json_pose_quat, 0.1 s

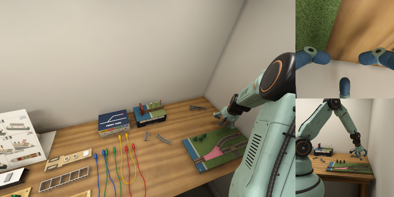R 403 -397 70, 24 -31 -92, 96 -2 26, 47, tips 0 -32 133, 27 16 132, -27 16 132. Base. Camera 53 194 682, 72 -14 -68, -20 -98 0
{"arm": {"position": [0.403, -0.397, 0.070], "rotation": [0.200, 0.713, 0.672, -0.017], "gripper": 0.047, "thumb": [0.000, -0.032, 0.133], "index": [0.027, 0.016, 0.132], "middle": [-0.027, 0.016, 0.132]}, "base": [0.000, 0.000, 0.000]}

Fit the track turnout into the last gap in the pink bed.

{"arm": {"position": [0.451, -0.383, 0.073], "rotation": [0.236, 0.732, 0.639, 0.013], "gripper": 0.048, "thumb": [0.000, -0.033, 0.133]}}
